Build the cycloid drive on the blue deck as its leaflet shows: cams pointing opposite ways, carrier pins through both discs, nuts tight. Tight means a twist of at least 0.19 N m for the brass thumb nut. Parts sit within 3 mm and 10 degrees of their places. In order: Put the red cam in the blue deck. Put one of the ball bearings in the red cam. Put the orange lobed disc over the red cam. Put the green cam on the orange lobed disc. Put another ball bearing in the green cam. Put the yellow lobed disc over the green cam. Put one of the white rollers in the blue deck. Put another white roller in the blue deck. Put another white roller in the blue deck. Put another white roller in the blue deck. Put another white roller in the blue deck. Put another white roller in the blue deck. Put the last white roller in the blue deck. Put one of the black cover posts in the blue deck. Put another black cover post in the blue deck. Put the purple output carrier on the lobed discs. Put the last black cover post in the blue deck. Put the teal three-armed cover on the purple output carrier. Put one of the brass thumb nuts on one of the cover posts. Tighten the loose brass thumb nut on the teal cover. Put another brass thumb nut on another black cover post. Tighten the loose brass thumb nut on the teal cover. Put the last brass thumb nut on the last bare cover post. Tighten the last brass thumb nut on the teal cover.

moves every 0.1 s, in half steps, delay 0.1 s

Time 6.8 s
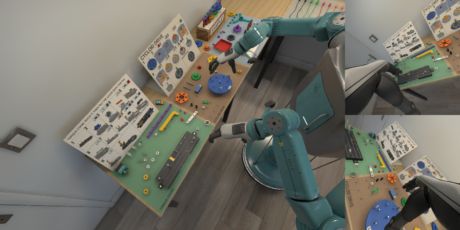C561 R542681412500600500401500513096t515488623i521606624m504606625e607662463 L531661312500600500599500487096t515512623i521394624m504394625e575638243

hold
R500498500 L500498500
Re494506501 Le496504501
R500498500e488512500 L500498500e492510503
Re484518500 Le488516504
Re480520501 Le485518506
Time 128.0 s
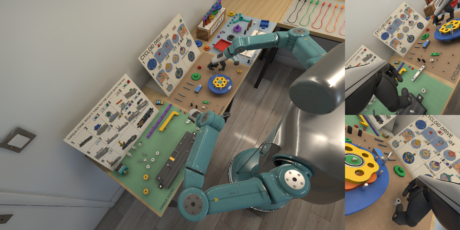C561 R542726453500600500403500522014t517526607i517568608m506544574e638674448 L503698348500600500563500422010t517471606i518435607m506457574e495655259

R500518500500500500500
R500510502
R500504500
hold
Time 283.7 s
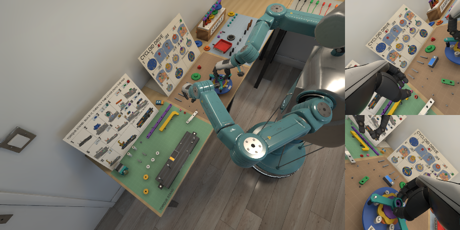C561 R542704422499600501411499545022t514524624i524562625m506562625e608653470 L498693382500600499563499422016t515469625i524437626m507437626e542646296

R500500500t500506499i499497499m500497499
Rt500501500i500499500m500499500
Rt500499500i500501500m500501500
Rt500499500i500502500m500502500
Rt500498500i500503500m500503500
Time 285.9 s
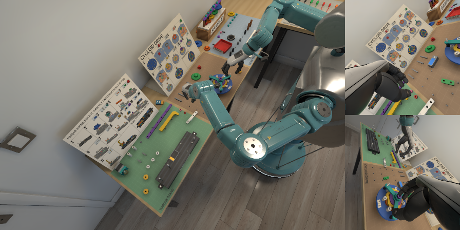C561 R558693420499600501401499485036t515521624i524572626m506572626e621649486 L498693382500600499563499422016t515469625i524437626m507437626e542646296

R510498499
hold
R500500500500500500500
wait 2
B500501500
B501506500
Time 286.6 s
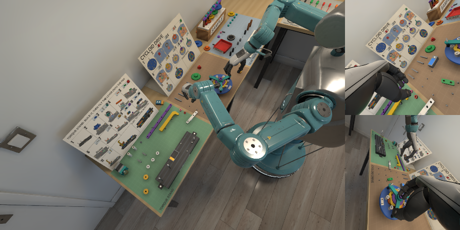C561 R559693419499600500402499480036t515521624i524572626m506572626e622650487 L498693382500600499563499422016t515469625i524437626m507437626e542646296

B502512500
B504519500
B505525500
B506531500
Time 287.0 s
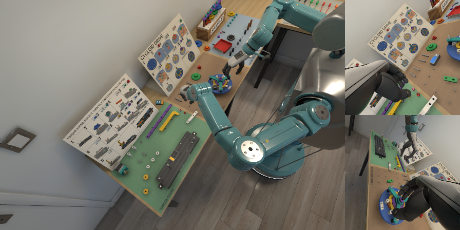C561 R555693415499600500402499481036t515521624i524572626m506572626e616650481 L494693377500600499563499422016t515469625i524437626m507437626e536646291

B507537500
B508542500
B508547500
B509552501
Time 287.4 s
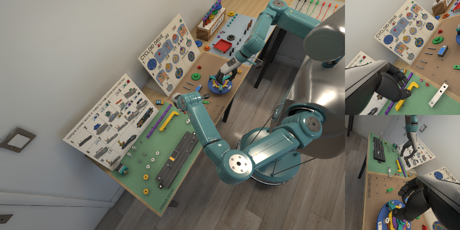C561 R542693403499600500402499481036t515521624i524572626m506572626e603650468 L481693365500600499563499422016t515469625i524437626m507437626e523646277

B510556501
B511559500
B512562500
B513566500
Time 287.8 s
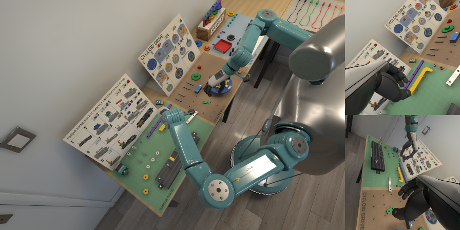C561 R525693384500600500402499480036t515521624i524572626m506572626e585650449 L464693346500600499563499422016t515469625i524437626m507437626e505646258

B513568500
B513569500
B513570501
B513571501
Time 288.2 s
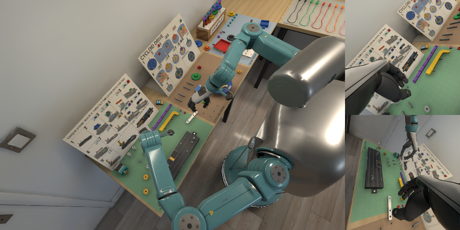C561 R503693362500600500402499480036t515521624i524572626m506572626e563650427 L442693324500600499563499422016t515469625i524437626m507437626e483646236

B513571500
B513570500
B513569500
B512567500
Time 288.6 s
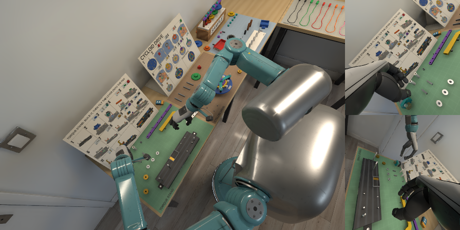C561 R481693339500600500402500480036t515521624i524572626m506572626e541650404 L420693301500600499563499422016t515469625i524437626m507437626e461646213

B512565500
B512562501
B511558501
B510554500
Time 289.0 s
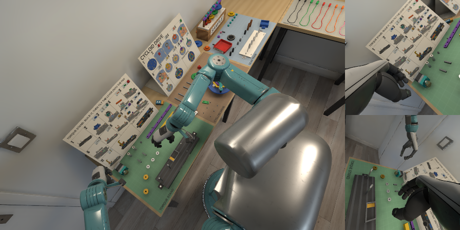C561 R461693318500600500402500480036t515521624i524572626m506572626e521650384 L400693280500600500563499423016t515469625i524437626m507437626e442646193

B509550500
B508545500
B507540500
B507535500
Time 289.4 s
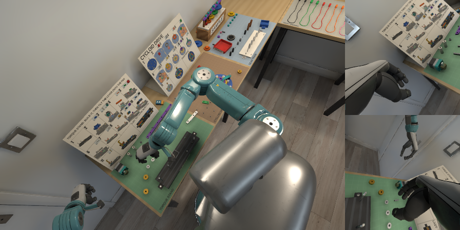C561 R446693302500600500402500480036t515521624i524572626m506572626e507650369 L385693264500600500563499423016t515469625i524437626m507437626e428646178

B506529500
B504523500
B503516500
B502510500
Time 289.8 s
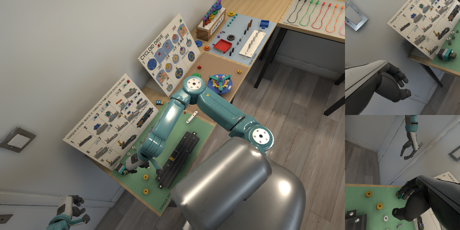C561 R437693294500600500402500480036t515521624i524572626m506572626e500650361 L377693256501600500563499423016t515469625i524437626m507437626e420646170

hold
hold
hold
hold
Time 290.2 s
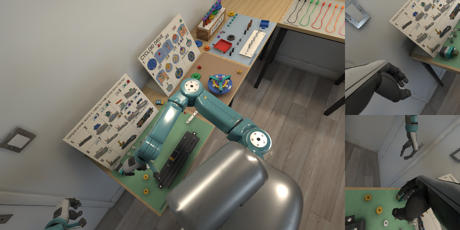C561 R436693293500600500402499480036t515521624i524572626m506572626e499650360 L376693255500600499563499423016t515469625i524437626m507437626e420646169

hold
R498512502
R497524505
R495546507500498500500
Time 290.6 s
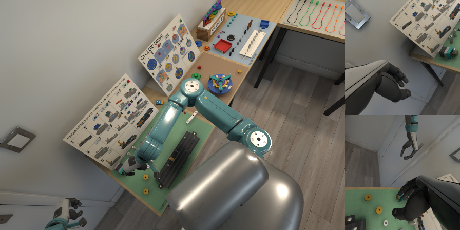C561 R436695293500600500402500480036t515521624i524572626m506572626e499652361 L376693255500600499563499423016t515469625i524437626m507437626e420646169

R493564507
R497572505
R500568500
R500552500
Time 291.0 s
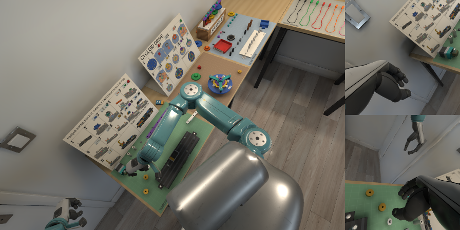C561 R435708294500600500402500479036t515521624i524572626m506572626e499660361 L376693255500600499563499423016t515469625i524437626m507437626e420646169

R500536500
R500518500e497502496
Re498494498
hold
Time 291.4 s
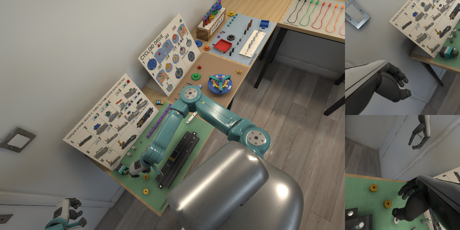C561 R435714294500600500402500479036t515521624i524572626m506572626e499662361 L376693255500600499563499423016t515469625i524437626m507437626e420646169

hold
hold
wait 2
R501508496500500498500
R503516490
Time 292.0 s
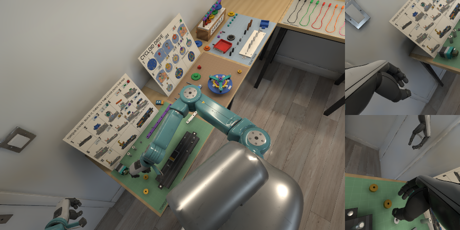C561 R435715294500600500402500479036t515521624i524572626m506572626e499662361 L376693255500600499563499423016t515469625i524437626m507437626e420646169

R504528485
R504536483
R502536488
R501530494
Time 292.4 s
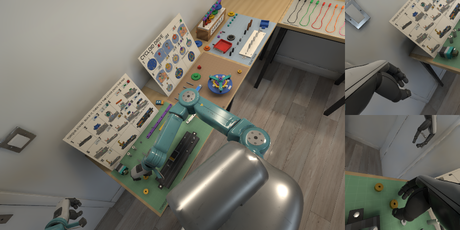C561 R436721291501600500402501479036t515521624i524572626m506572626e498667359 L376693255500600499563499423016t515469625i524437626m507437626e420646169

R500522498
R500518500
R500512500
hold
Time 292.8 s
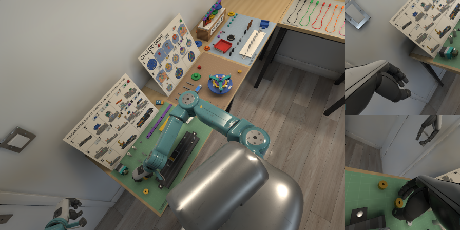C561 R436725290500600500402500479036t515521624i524572626m506572626e498669359 L376693255500600499563499423016t515469625i524437626m507437626e420646169

hold
Rt500503500i500497500m500496500
Rt500505500i500494500m500494500
Rt500505500m500494500
Rt500504500i500494500m500494500
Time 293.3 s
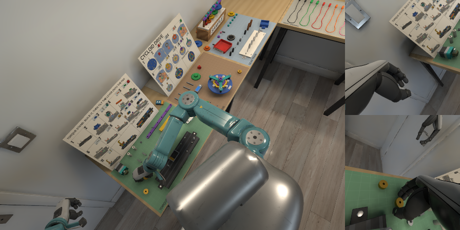C561 R436725290500600500402500479026t515525624i524568626m506567626e498669358 L376693255500600499563499423016t515469625i524437626m507437626e420646169

Rt500504500i500494500m500494500
Rt500504500i500494500m500494500
Rt500502500i499494500m500497500
Rt500501500i499498500m500498499
